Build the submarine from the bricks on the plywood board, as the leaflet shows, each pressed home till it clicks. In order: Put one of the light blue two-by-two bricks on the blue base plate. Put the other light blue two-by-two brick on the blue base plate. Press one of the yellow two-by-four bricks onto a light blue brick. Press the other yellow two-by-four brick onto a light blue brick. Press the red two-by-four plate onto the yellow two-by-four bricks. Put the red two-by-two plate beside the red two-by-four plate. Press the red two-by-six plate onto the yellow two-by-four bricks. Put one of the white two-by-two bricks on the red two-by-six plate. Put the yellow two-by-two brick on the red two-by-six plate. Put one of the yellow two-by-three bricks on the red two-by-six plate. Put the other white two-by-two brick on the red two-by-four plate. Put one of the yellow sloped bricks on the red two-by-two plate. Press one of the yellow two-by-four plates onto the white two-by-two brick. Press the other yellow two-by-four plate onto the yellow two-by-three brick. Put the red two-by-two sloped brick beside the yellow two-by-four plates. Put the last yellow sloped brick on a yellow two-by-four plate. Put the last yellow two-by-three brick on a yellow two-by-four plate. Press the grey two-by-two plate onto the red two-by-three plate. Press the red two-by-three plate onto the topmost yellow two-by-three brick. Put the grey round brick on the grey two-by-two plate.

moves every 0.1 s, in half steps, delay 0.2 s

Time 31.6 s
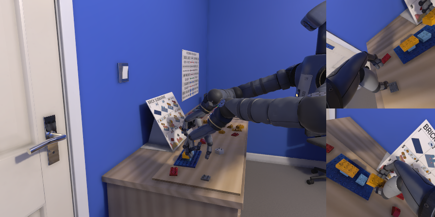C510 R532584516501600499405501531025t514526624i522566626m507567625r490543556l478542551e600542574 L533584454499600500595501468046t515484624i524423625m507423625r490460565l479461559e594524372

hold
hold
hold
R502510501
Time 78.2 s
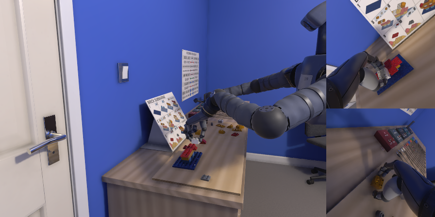C510 R578602671501600500502500600051t515514624i524580625m506580625r490540566l478539560e652533622 L529580495501600500592499461025t515475624i523435626m506435625r490458556l478459552e573539407

L487538491
L498518499
hold
hold
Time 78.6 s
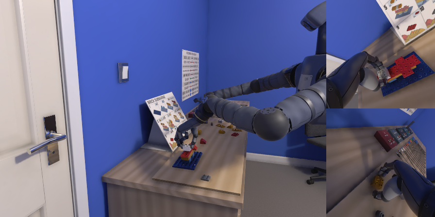C510 R578602671501600500502500600051t515514624i524580625m506580625r490540566l478539560e652533622 L524587492500600500594500467025t515475624i523435626m506435625r490457555l478459551e574541407

L502502501
L500508500500502500500
L498512499500504500500
L497510501
L498504504
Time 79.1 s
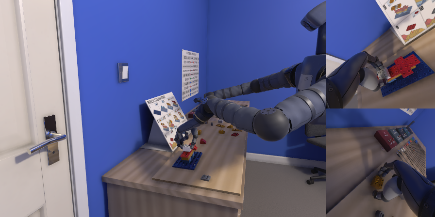C510 R578602671500600500502500600051t515514624i524580625m506580625r490540566l478539560e652533622 L524588492500600500594500466025t515475624i523435626m506435625r490457555l478459551e575541407

L497502501
L497502496
L501502494
L506502494
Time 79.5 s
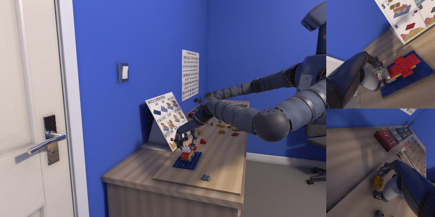C510 R578602671500600500502499600051t515514624i524580625m506580625r490540566l478539560e652533622 L523588492500600500594500465025t516475624i523435626m506435625r490457555l478459551e575541407

L505502498
R501498498 L504502505
L502504505
L499506502
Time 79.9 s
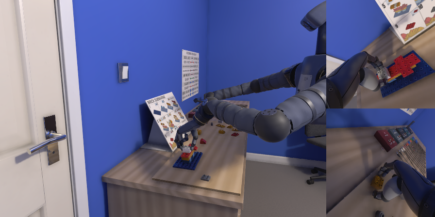C510 R578602671500600500502500600051t515514624i524580625m506580625r490540566l478539560e652533622 L524588491500600500594500466025t516475624i523435626m506435625r490457555l478459551e575542407

L499516502
L499526502
L500524500500500500500i498521492m499517493
L500520500
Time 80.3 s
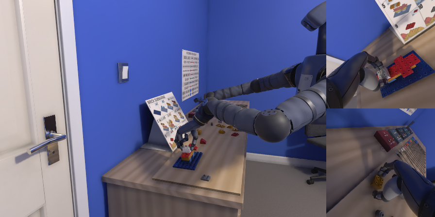C510 R578602671500600500502499600051t515514624i524580625m506580625r490540566l478539560e652533622 L524589492500600500594500466025t515475624i523435626m506435625r490457555l478459551e575542407

Li498520492m500518492
hold
Rt500505500i500496500m500496500 Lt503470490i497515495m500513495
Ri500495500 L501508503t500489498i499505499m499505499
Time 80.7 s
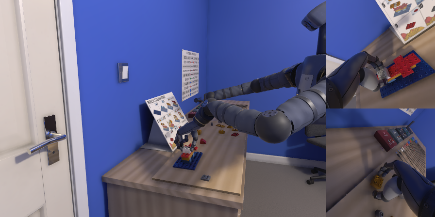C510 R578602671500600501502499600051t515514624i524580625m506580625r490540566l478539560e652533622 L524589491499600500594501466025t516476624i525436625m506436624r490457555l478459551e575542407

Rt500505500m500496500 L501500503t499501500i500499500m499499500
Rt500504500i500496500m500496500 L501498503t499502500i500498500m499498500
Rt500504500i500496500m500496500 L502492501t500503500i500497500m499497500
Ri500496500m500496500 L506468497t500503500i500496500m499496500
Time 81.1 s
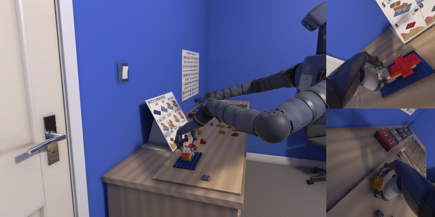C510 R578602671501600500502500600042t515519624i524575625m506575625r490540566l478539560e652533622 L524589492500600500594500466028t516478624i524435625m506434625r490457555l478459551e575542407

Rt500503500i500496500m500496500 L515446490502506501500t500508500i500489500m500490500r500502504l500501503
Rt500503500i500496500m500496500 L536450474500530500500t500505500e511470449
Rt500504500i500496500m500496500 L559468457500554500500i499493500r500502507l501502506e529470420
Rt500504500i500496500m500496500 L569482446500564500500l501501503e542472409
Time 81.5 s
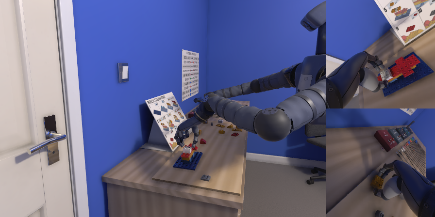C510 R578602671500600500502500600033t515522624i524570625m506570625r490540566l478539560e652533622 L526582490500600500592500461041t515483624i524427626m505427625r490458557l478459552e576538401

Rt500499500i500496500m500496500 L575494444500566500500t500499500r500501503e549476413
Rt500507498i500497499m500497499r500500499 L574500446501568498500r500500502l500500502e551476421
Rt502522493i499491497m500491496r500500497l501500498 L575504447501568498500r500500502e551474430
Rt504537486i498486495m499486494 L575504444501568498500
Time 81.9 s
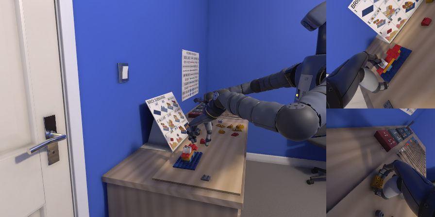C510 R578602671500600500502500600029t515522625i524567625m506567625r490540566l478539560e652533622 L541578479499600500564500423046t515484624i523423626m506423625r490459563l479461556e586533383

Rt504538485i498483495m499484493r500500497l501500497 L575504444501568498500r500500502l500500502
Ri498482494m499483492r500500497l501500497 L575504444501568498500
Ri498481494m499482492r500500497 L574506446498566499500
Rr500500497l500500498 L574508446498566499500
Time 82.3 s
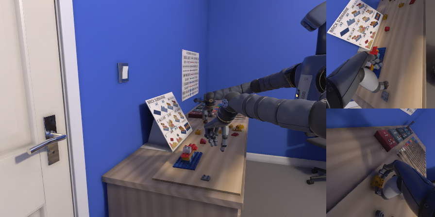C510 R578602671500600500502500600025t515527624i524567625m506567625r490540563l479539557e652533622 L557579467499600500519500402046t515484624i523423626m506423625r490459565l478461559e596528371

Rr500500497l500500498 L572510450501560498500
L558518458501536498500
Rr500501497l500501498 L542524468499514497500
L523518483
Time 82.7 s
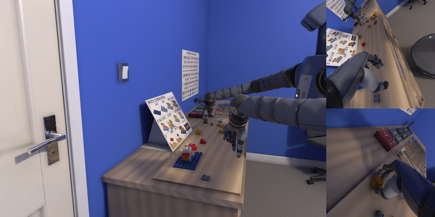C510 R578602671500600500502500600025t515526624i524567625m505567625r490540559l479539554e652533622 L573581456499600501475500403046t515484624i523423626m506423625r490459566l478461559e604526365

L507506495
Rr499501499l500501498
L500500500
R499496497
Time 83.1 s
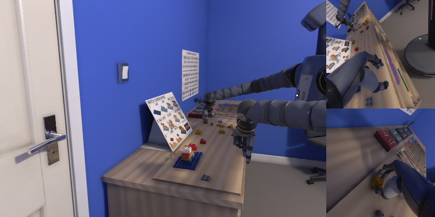C510 R578602671500600500502500600025t515526624i524567625m505567625r491541557l479540553e652533622 L577584453500600500472500404046t515484624i523423626m506423625r490459566l478461559e607526363

R496472486r500502499l500501499
R492450468
R480450431500496500500
R469464395500492500500
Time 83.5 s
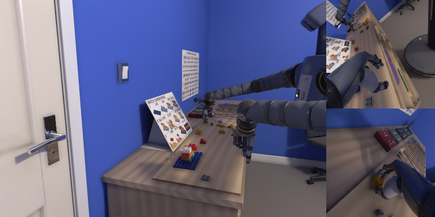C510 R577598669500600501502499600025t515526624i524567625m505567625r490542556l478542551e653531623 L577584453500600500472500404046t515484624i523423626m506423625r490459566l478461559e607526363

R463476378500482500500e494496499
R462484376498472499500e488496498
R463488374498468499500e482502495
R463490374498468499500e475510491
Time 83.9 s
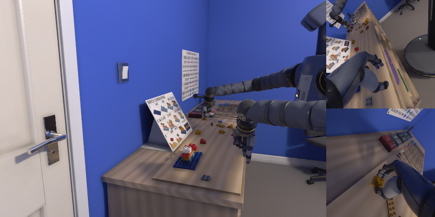C510 R570590647500600501492499600025t515526624i524567625m505567625r490543556l478542551e653530623 L577584453500600500472500404046t515484624i523423626m506423625r490459566l478461559e607526363

R463490374498468499500e464510488
R463488374498468499500
R461488373500468500500
R462488376500470500500
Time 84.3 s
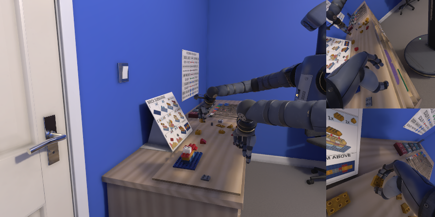C510 R562588619500600501469500595025t515526624i524567625m505567625r490543556l478542551e646532620 L577584453500600500472500404046t515484624i523423626m506423625r490459566l478461559e607526363

R462488376498470499500e443512472
R462488376498468499500e438508467
R463488374500468500500e436510462
R464488375500468500500e435512456
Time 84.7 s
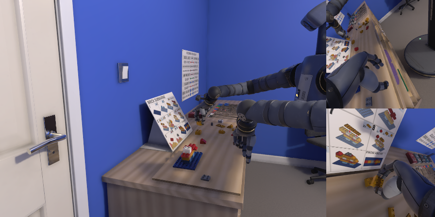C510 R554585592500600501448500585025t515526624i524567625m505567625r490543556l478542551e633535614 L577584453500600500472500404046t515484624i523423626m506423625r490459566l478461559e607525363

R464488375498468499500e433508451
R462488376498468499500
R462488376500468500500
R464488377499470502500
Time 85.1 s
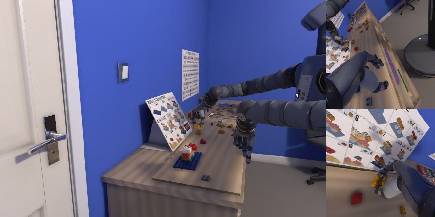C510 R546583564501600501429500570025t515526624i524567625m505567625r490543556l478542551e618537603 L577584453500600500472500404046t515484624i523423626m506423625r490459566l478461559e607526363

R464488375497470501500e441496432
R464488377500468500500
R462486376500468500500
R463488374497470501500
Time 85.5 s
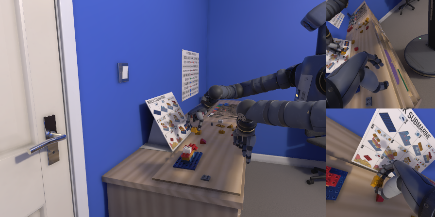C510 R538580537501600500414500551025t515526624i524567625m505567625r490543556l478542551e605537588 L577584453500600500472500404046t515484624i523423626m506423625r490459566l478461559e607526363

R464492377499480502500e454490408
R466500385499490502500e459490402
R476516413t504537484i497481493m501483493e475502419
R485530447
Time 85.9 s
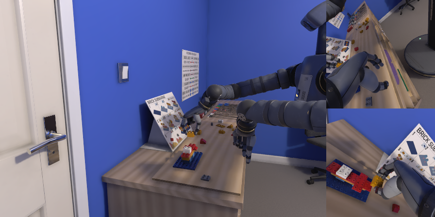C510 R530578510501600501406500535025t515526624i524567625m505567625r490543556l478542551e595535567 L577584453500600500472500404046t515484624i523423626m506423625r490459566l478461559e607526363

R492524480499500502500
hold
hold
R502500501
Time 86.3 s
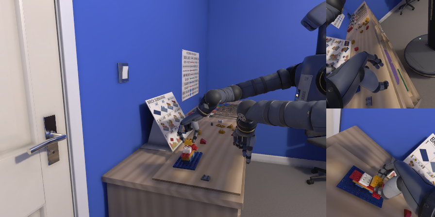C510 R527583500500600500406500534025t515526624i524566625m508567625r490543556l478542551e594537560 L577584453500600500472500404046t515484624i523423626m506423625r490459566l478461559e607525363

hold
R504506502500502500500
R506514506500504500500
R504520505
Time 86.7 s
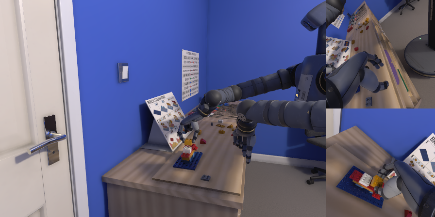C510 R527583500500600500406500534025t515526624i524566625m508567625r490543556l478542551e594538560 L577584453500600500472500404046t515484624i523423626m506423625r490459566l478461559e607525363

R502522501
R500520500
R499514497
R498508495
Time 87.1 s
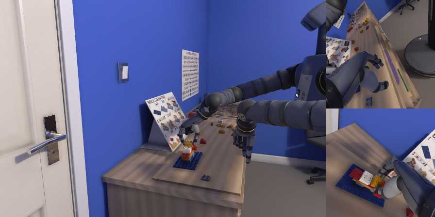C510 R528587500500600500406500535025t515526624i524566625m508567625r490543556l478542551e595540560 L577584453500600500472500404046t515484624i523423626m506423625r490459566l478461559e607525363

R499504493t506537484
R501504494
R505502496
R499502497
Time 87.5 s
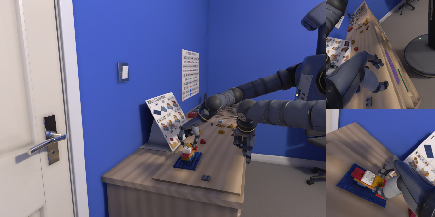C510 R527588500500600500407500536025t515526624i524566625m508567625r490543556l478542551e595540559 L577584453500600500472500404046t515484624i523423626m506423625r490459566l478461559e607525363

R495504502
hold
R499506502
R502516501
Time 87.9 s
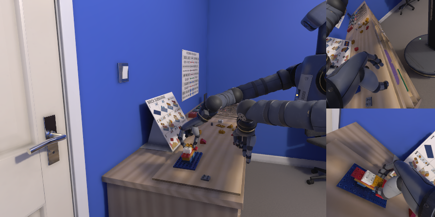C510 R527588499500600500406500535025t515526624i524566625m508567625r490543556l478542551e595541559 L577584453500600500472500404046t515484624i523423626m506423625r490459566l478461559e607525363

R500526500
R500526500
Rt504537484i497483494m498483493
hold
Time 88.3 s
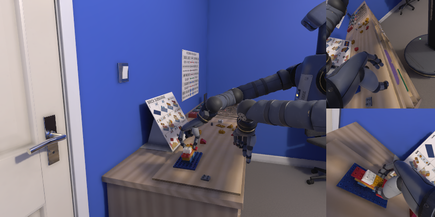C510 R527589499499600500406499535025t515526624i524566625m508567624r490543556l478542551e595541559 L577584453500600500472500404046t515484624i523423626m506423625r490459566l478461559e607525363

hold
R501510503t503529490i499487496m499487495
R501500503t501510498i500495499m500495499
R499500502t500499500i500501500m501500500
R503496504t500498500i500502500m500502500
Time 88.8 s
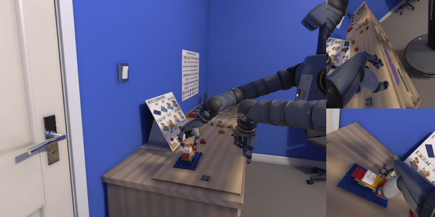C510 R527589499500600500406500535026t515526624i523567625m507567625r490543556l478542551e595541559 L577584453500600500472500404046t515484624i523423626m506423625r490459566l478461559e607526363

R512476515t500497500i500503500m500503500e499484522
R525458534t500497500i500504500m500504500
R547466566500490500500t500488500i500512500m500512500r500498504l500498504
R569486593500476500500t500490500i500509500m499509500r500499503l500499503
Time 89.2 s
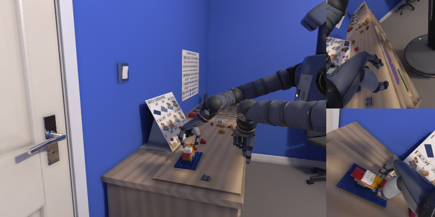C510 R529586501500600500406500535031t515523624i524569625m508570625r490543556l478542551e595539564 L577584453500600500472500404046t515484624i523423626m506423625r490459566l478461559e607525363

R580498606501458498500t500493500r500498507l501498506e572496647
R582504607499440497500e592484651
R582506607499432497500i500501500r500500504l500500503e613476646
R583506605501432498500m500501500r500500502l500500502e626468630
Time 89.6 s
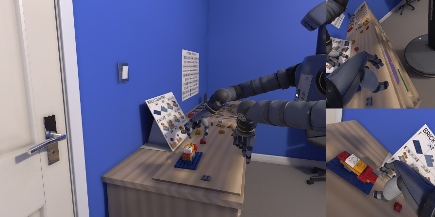C510 R544583521500600501401500513051t515513624i524579625m507579625r490541561l478540555e610538594 L577584453500600500472500404046t515484624i523423626m506423625r490459566l478461559e607525363

R583506605500432500500r500500502l500500502e634460610
R581508604498430499500l501499502
R575506598499436497500r500500502
R568504590498442499500t500501500e603452545
